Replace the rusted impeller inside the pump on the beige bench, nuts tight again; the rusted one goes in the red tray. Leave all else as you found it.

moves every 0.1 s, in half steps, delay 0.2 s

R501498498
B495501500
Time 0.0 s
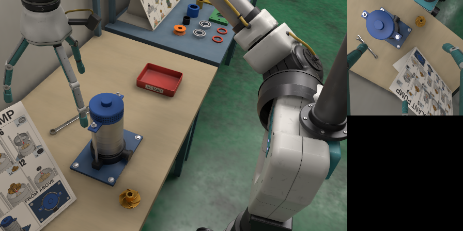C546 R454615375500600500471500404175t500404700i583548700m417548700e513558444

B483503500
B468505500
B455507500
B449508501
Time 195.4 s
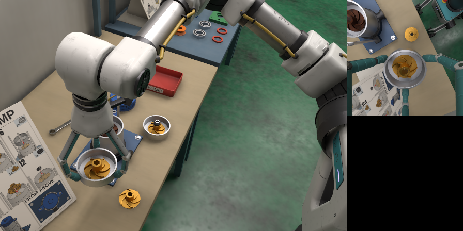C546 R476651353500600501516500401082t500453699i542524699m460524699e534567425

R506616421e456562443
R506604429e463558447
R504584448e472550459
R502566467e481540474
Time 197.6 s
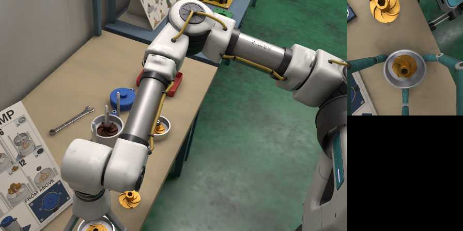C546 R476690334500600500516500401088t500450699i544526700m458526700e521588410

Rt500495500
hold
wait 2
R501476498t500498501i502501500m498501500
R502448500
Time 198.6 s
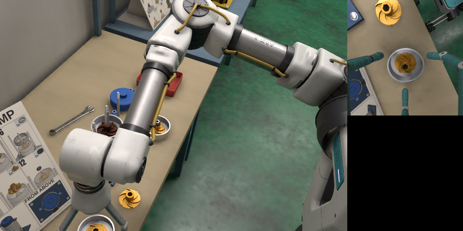C546 R476682335500600500516500401105t500441700i551530700m449529700e522585411

R499374582
R500376588
R499378593e551448560
R500384595
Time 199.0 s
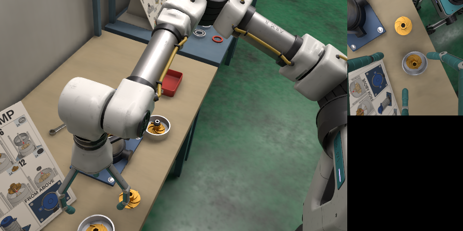C546 R476659349499600500516500401105t500441699i551530700m449529700e530572422

R501406607
R499434619
R497466634e555504575
R497486643e554510573
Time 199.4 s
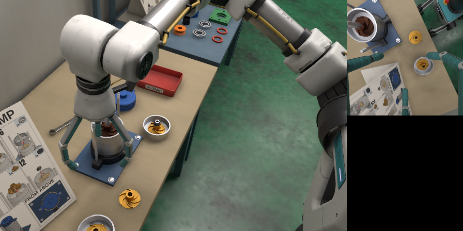C546 R476644364500600500516500401105t500441699i551530700m449529700e537566430

R498496640
R500500630
R500500605
R500502576
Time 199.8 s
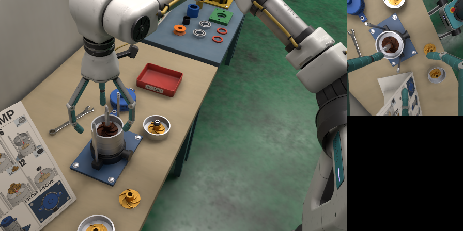C546 R475641387500600499516499401105t500441699i551530700m449529700e546567443

R500500543
hold
hold
hold
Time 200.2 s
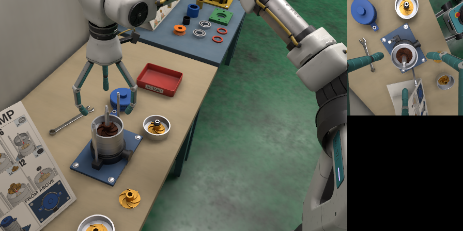C546 R474642400500600499516499401105t500441699i551530700m449529700e552570450

hold
R501500498t500506500i496497500m505497500
R501502498t500512500i491495500m510494500
R501506498t500512500i490494500m510494500
R501508498t500512496i490494500m510494498
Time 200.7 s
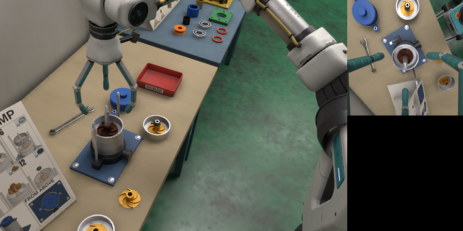C546 R474642400500600500516500401100t500444699i550528700m451528700e552570450

R501510498t500512484i490494490m510494486
R501510498t500512476i489494481m510494479
R501512498t500512474i490494472m510494472e500504502
R501514498t500511484i491495478m509495481
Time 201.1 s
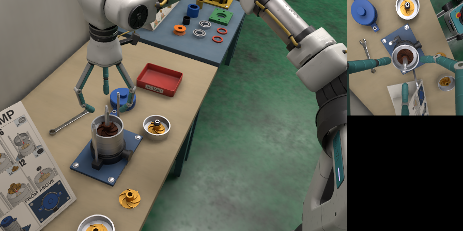C546 R474644400500600500516500401064t500462689i535520694m467519691e552571450

R501514498t500504493i492495487m507496490
R501514498t500502498i498499495m502499497
R501514498t500502500i498499499m502499500
R501514498t500503499i498499499m502499499
